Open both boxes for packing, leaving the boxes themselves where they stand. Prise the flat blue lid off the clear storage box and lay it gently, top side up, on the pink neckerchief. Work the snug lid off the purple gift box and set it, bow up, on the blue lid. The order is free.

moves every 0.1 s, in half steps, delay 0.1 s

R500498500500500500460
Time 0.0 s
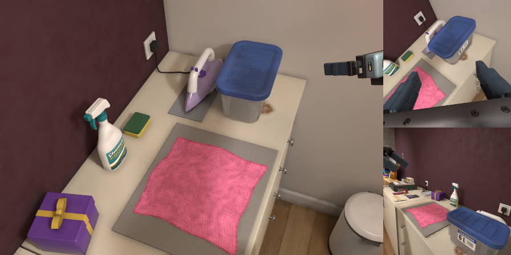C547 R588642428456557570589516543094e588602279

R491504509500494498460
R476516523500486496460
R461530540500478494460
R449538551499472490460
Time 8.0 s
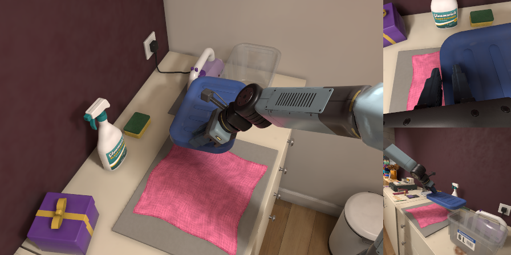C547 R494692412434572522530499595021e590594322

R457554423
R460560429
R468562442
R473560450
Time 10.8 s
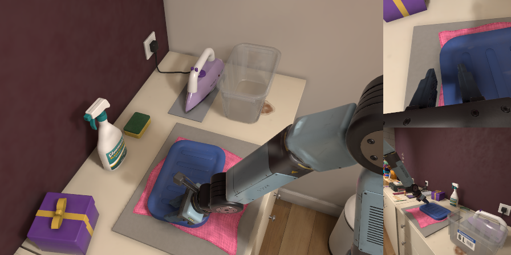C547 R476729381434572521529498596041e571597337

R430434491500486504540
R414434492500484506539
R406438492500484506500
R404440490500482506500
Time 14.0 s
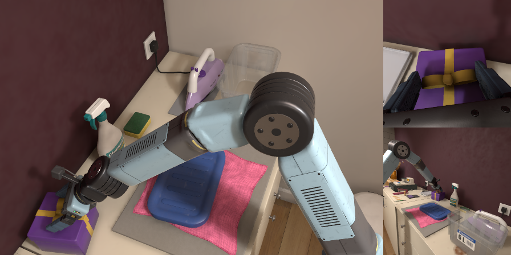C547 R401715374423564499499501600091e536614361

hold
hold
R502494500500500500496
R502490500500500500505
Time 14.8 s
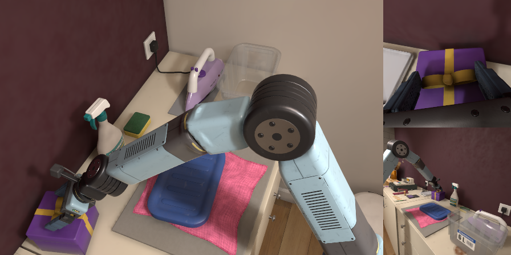C547 R400713374423564499499501600090e536613358

R500484498
R502484500
R502484498
R500484500
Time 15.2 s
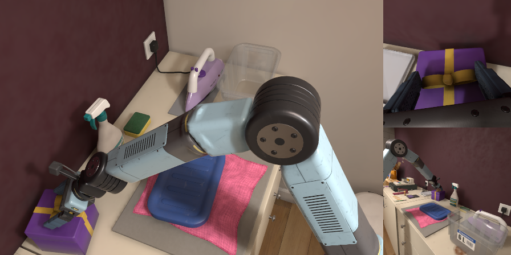C547 R401710374423564499499501600090e537612355

R500484500
R502484500
R502484500
R500488500
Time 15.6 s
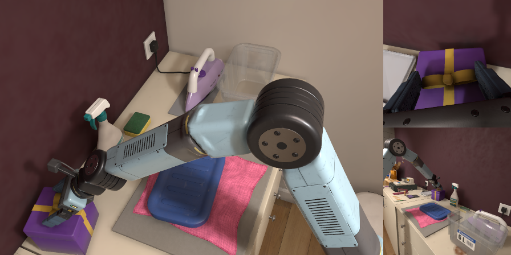C547 R401708374423564499499501600090e537611352

R500492500
hold
R502496498
hold
hold
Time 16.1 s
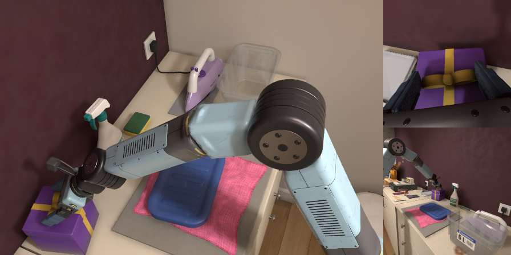C547 R401707374423564499499501600090e537610351

R514488503
R532478508
R557472516500502500500
R577478519
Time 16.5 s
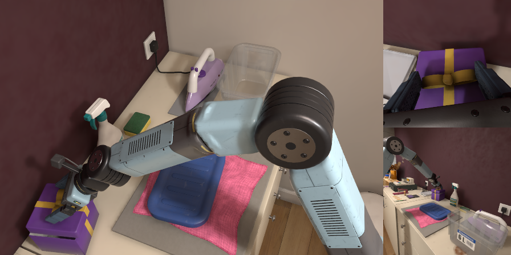C547 R405704376423564499500500600090e540609351

R595486526500504500500
R602496529500504500500
R606502533500504500500
R606506535500504500500
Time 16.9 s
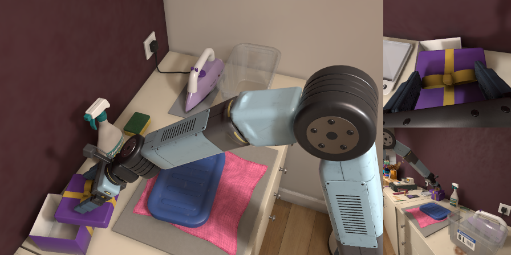C547 R425703381423564502502500600090e555603350

R606510537500506498500
R602512541500506498500
R599516547500506500500
R597520550500506500500
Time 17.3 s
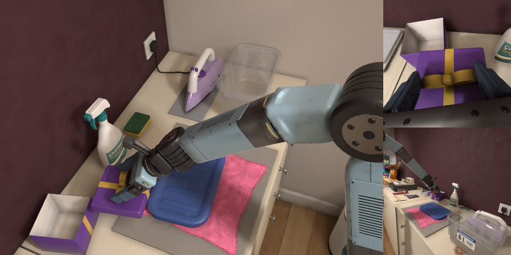C547 R446705390423564505506500600090e567599345

R595522552500506500500
R595524554500506498500
R597524554500506498500
R595524552500506500500
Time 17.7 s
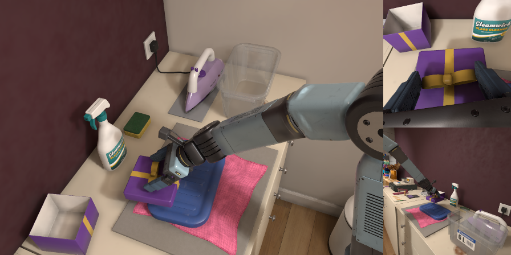C547 R466710401424564508511500599090e573597344

R589526552500506500500
R579528545500506500500
R558534534
R537538520500502498500
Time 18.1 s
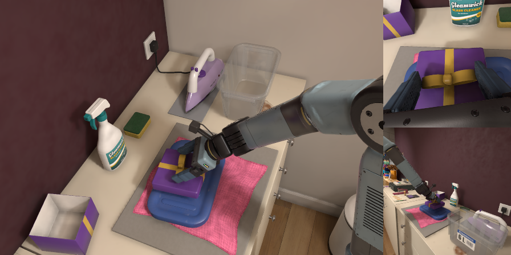C547 R484716411424564511515500599090e577597345

R517538509500502498500
R506528502
R500518500
R500508500
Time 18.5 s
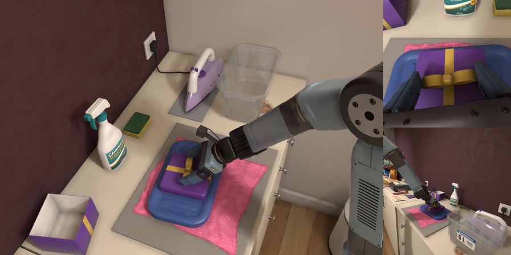C547 R487724413425565512516500599090e575599351

R500502498e503502510
hold
R502498500
hold
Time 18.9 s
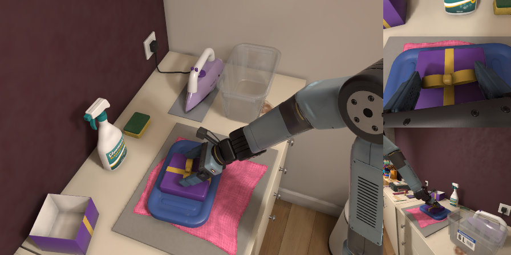C547 R487725413425565512516500599090e575599353

hold
R500498500500500500510
hold
R502496500
R506484498
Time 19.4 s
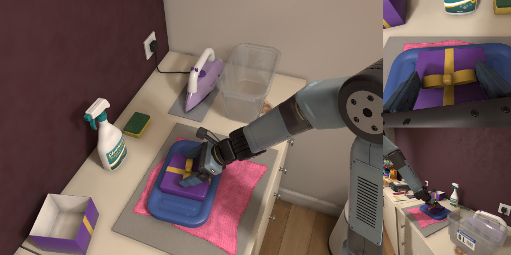C547 R487725413425565512516500599094e575599353

R510470499
R514452497
R516436497
R512418497
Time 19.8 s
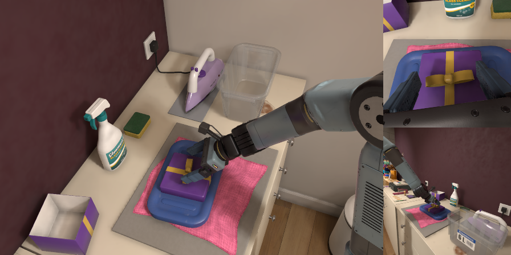C547 R489718413425565512516500599094e578598348

R508408499
R506414498
R504430500
R502460500
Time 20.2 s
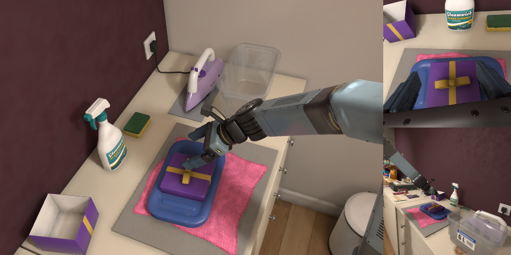C547 R491701413425565512516500599094e584595334

R500484500
hold
hold
hold
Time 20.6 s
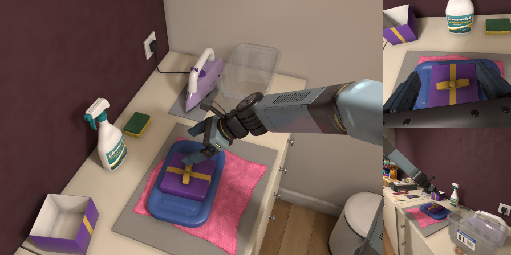C547 R491698413425565512516500599094e586595330

hold
hold
hold
hold
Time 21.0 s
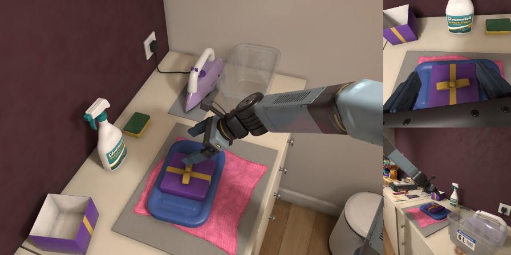C547 R491698413425565512516500599094e586595331

hold
hold
hold
hold
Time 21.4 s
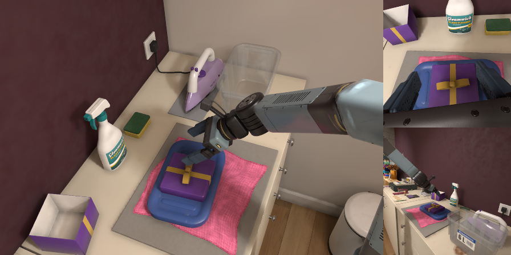C547 R491698413425565512516500599094e586595331

done
